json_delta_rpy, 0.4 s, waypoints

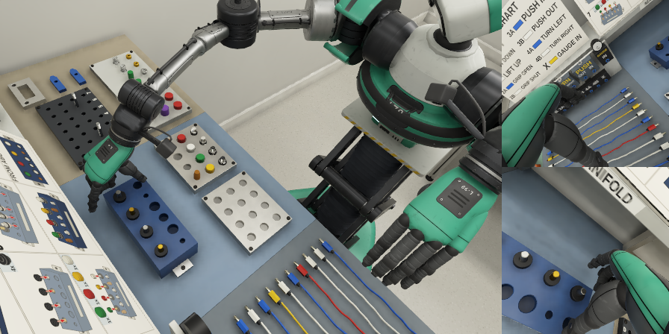R 705 -259 75, -4 2 -100, 100 1 -4, 71, tips 16 -12 123, 15 105 124, 7 43 74, -10 40 66, -21 39 60. L 475 181 296, 0 0 -100, -100 0 0, 96, tips 15 12 123, 21 -106 124, 4 -106 125, -13 -107 122, -28 -104 102. Base. Camera 814 157 727, -47 -37 -80, -74 66 13

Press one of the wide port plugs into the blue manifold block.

{"right": {"position": {"x": -8.2, "y": 1.0, "z": 24.3}, "grip": 0.47, "thumb": {"thumb_x": -0.6, "thumb_y": 17.1, "thumb_z": 1.2}, "index": {"index_x": -0.5, "index_y": -22.7, "index_z": 1.8}, "middle": {"middle_x": 0.0, "middle_y": 0.0, "middle_z": 0.1}, "ring": {"ring_x": 0.0, "ring_y": 0.0, "ring_z": 0.1}, "little": {"little_x": -0.5, "little_y": -0.1, "little_z": 0.1}}, "left": {"position": {"x": -0.1, "y": -0.1, "z": 0.0}}, "base": {"forward": -0.1, "left": 0.0, "turn_left": 0.0}}
